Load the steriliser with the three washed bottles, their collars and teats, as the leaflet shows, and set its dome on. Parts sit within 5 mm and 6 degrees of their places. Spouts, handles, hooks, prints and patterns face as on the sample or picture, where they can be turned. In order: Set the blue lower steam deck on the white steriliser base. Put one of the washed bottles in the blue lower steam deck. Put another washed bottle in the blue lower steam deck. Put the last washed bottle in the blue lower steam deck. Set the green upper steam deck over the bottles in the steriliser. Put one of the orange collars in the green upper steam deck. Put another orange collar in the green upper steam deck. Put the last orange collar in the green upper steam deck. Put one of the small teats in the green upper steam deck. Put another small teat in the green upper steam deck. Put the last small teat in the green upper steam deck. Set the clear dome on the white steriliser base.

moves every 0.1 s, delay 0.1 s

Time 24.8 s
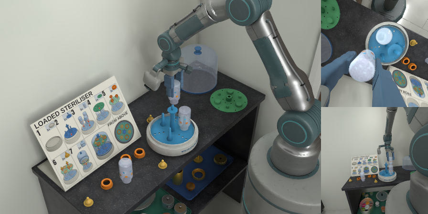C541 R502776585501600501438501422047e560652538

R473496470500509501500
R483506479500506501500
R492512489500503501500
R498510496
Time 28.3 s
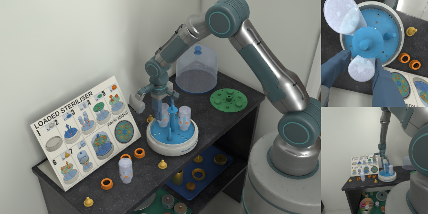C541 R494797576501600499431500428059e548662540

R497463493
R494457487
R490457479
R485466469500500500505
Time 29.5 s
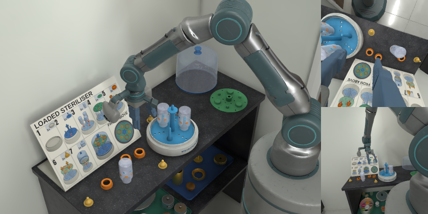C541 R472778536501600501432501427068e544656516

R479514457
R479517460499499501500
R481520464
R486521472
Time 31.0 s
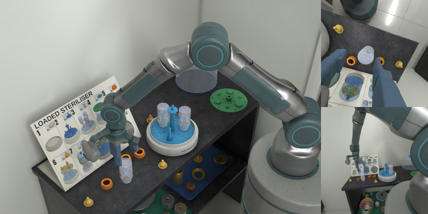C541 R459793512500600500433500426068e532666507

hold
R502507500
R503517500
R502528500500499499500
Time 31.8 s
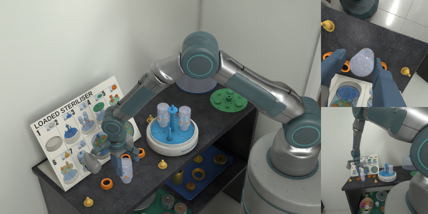C541 R459809512501600500433501426068e525675507

R504502502
R503500502
hold
hold
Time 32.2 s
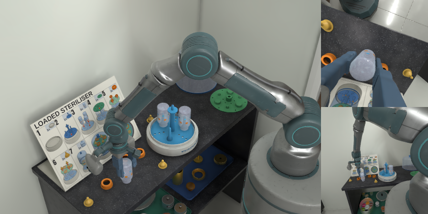C541 R460810512501600500433500426046e525675507

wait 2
R503491502500502500500
R506482506500503500500
R513472515500507500500
R521466523500511500500
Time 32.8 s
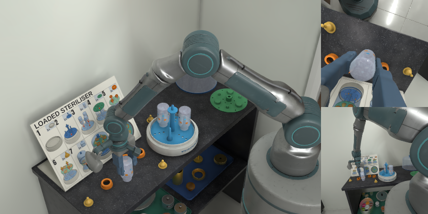C541 R461805514501600500431500428046e529670509

R526464529500514500500
R529466532500516500500
R530468535501517500500
R531470536501518500500
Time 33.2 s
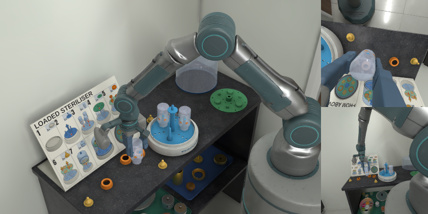C541 R472791527500600499417500445046e541658515

R532471536500518500500
R532473536500518499500
R532475537501519499500
R532479537501519499500
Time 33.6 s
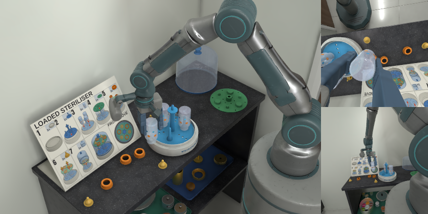C541 R485779542500600500405500469046e554650520

R532486536500518500500
R529495533500516500500
R520505523501511499500
R510512512501505499500
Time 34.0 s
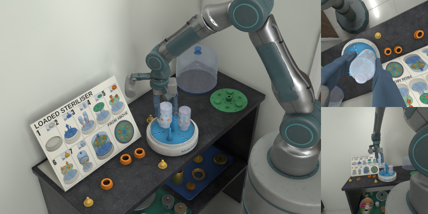C541 R497775557500600499400500494046e561647525

R504510503
R502504500
hold
hold
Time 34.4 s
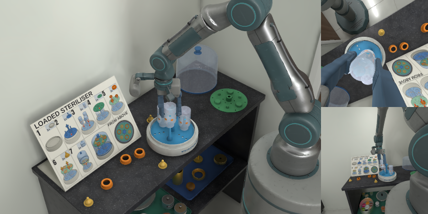C541 R499779559501600500400500497046e560648526

hold
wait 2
R501500499
hold
R501499499
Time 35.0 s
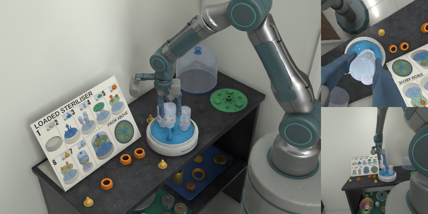C541 R498779559501600500400501497046e559648526

hold
hold
R500505500499501501500
R500512501498501501500
R501521501
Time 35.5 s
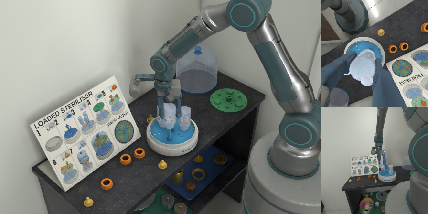C541 R498781559500600499400500498046e558649528

R501527501
R501528500
R501526499
R501520499
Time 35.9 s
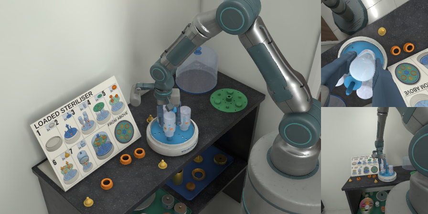C541 R498793559500600498400500498046e552655531

R501513500
R501507500
R501503500
R501501499
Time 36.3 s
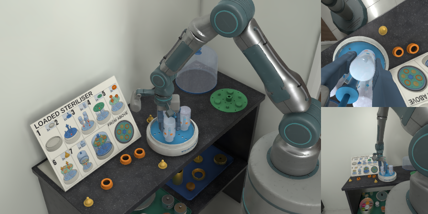C541 R498798559500600498400500498046e549657533

hold
hold
R501499500
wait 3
R501499500500500500513
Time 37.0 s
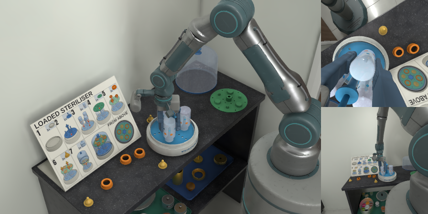C541 R498798559500600498400500498046e549657533

hold
hold
hold
hold
hold
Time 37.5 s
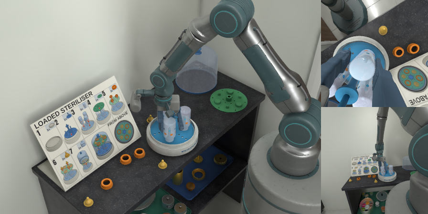C541 R498798559500600498400500498059e549657533

R500496499
R499488499
R499477500
R502463501
R506454505
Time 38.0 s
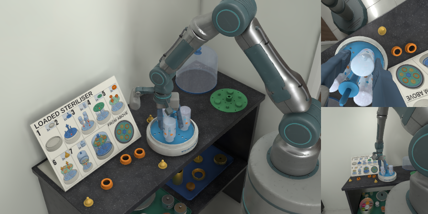C541 R498791559500600498400500498059e554652530

R514452512500499500500
R522459521500498500496
R530472530500497500500
R536485535500497499491
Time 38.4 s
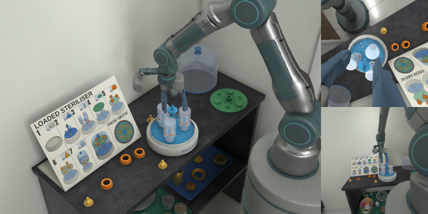C541 R503774564499600499400499496059e564646528

R539496537500497499500
R539503538501497500495
R539509538501497500500
R538513537501498499500
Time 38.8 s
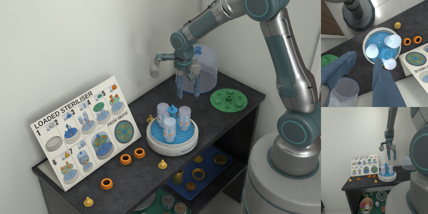C541 R520772582499600498400499491045e574644535

R537516536501498499500
R536518536501497499500
R536519535501497499500
R536520535501497499497
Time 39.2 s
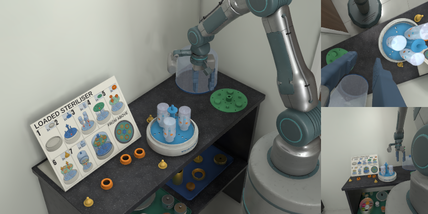C541 R536779598500600498401499487045e577648546

R536521534501497499500
R535523534501497500500
R534524534501498500500
R534525533501498499500
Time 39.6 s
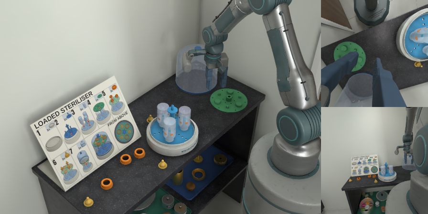C541 R551789613499600498402499483042e581654559

R533527532502497499500
R530530529
R526534525501498500500
R520533519
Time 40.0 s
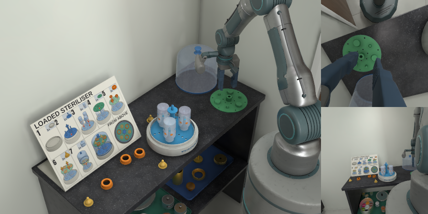C541 R564802627500600499402500479042e585664572

R512527511
R505518504
R501509500
hold
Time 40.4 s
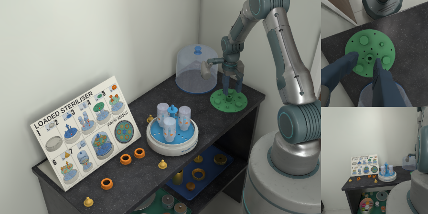C541 R569812632500600499402500478042e585671578

hold
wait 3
R499499498
hold
hold
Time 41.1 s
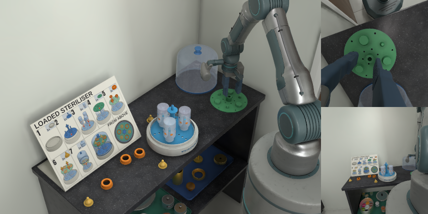C541 R569813631500600500402500478042e585671578

hold
R500506498500499500500
R499513498
R499516499
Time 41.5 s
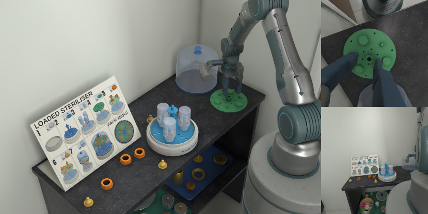C541 R569815631500600499403500478042e585673579

R500513499
R501507499
R502502499500500500477
hold
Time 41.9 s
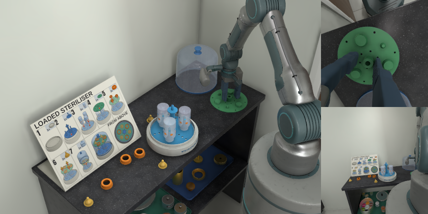C541 R569820631500600499403500478042e584676581

R501499499
hold
R501499499
hold
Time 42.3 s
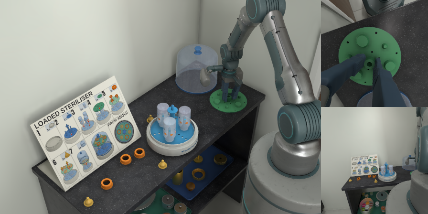C541 R569820631500600499403500478024e584676581

hold
hold
R500498499501500499500
hold
hold
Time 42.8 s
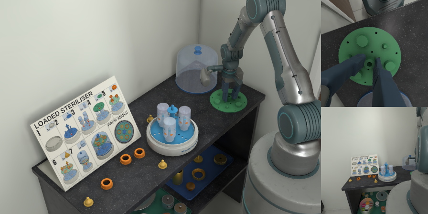C541 R569820632500600500403500478024e584676581

hold
R499491496
R498481492
R493469482
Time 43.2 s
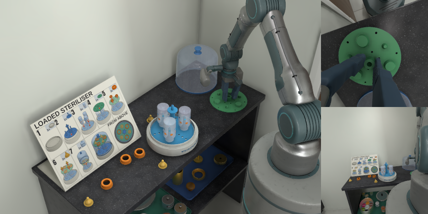C541 R569819631501600500403500478024e584675580

R488462473
R483461466
R480463462
R477465461
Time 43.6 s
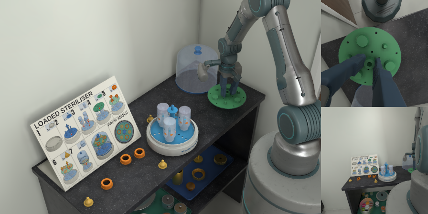C541 R563803619501600501403501478024e582659565

R475466461
R473467462499500501500
R471467463
R469468464
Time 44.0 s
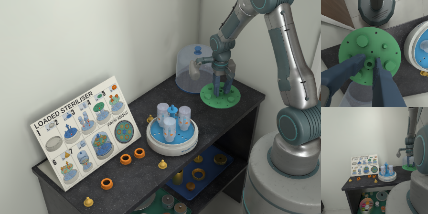C541 R554791605501600501403501478024e581650553

R467469465
R464470467
R462471468
R460472470
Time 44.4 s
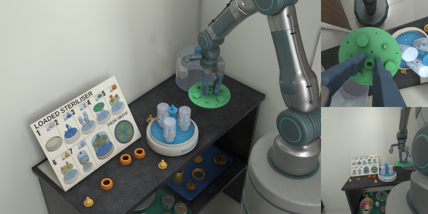C541 R538776589501600501403501478024e579642535

R458474472
R455477474
R453482476
R454493478
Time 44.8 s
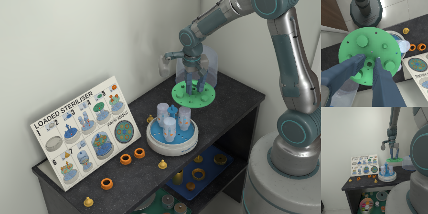C541 R519766577501600500403501478024e574642528

R458505482
R472513489
R487516495
R498511498
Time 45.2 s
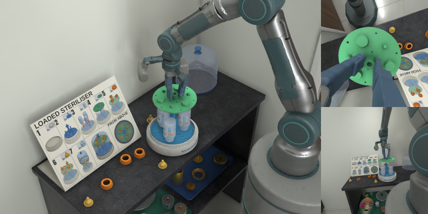C541 R504769571501600500403501477024e566645529

R501505500
hold
hold
hold
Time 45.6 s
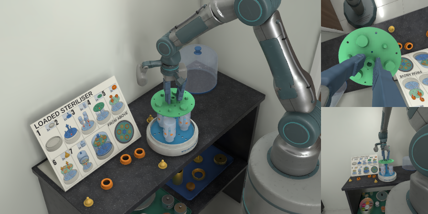C541 R504771571500600500403500477024e565646530

hold
hold
hold
R502499500
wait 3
R501504499500500501500
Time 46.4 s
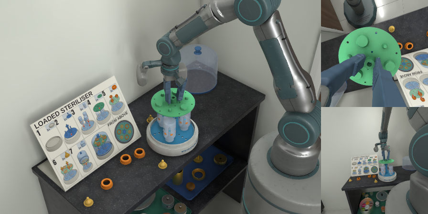C541 R504771571500600500403500477024e565646530

R501510498
R501512499
R500511499
R501511499
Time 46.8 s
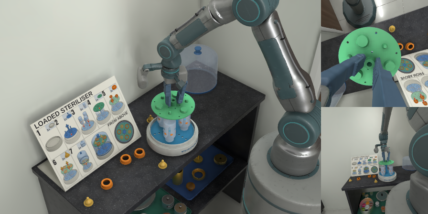C541 R504775571500600500403500477024e564647531

R501511499500500500508
R501508500
R501505500
R501502499
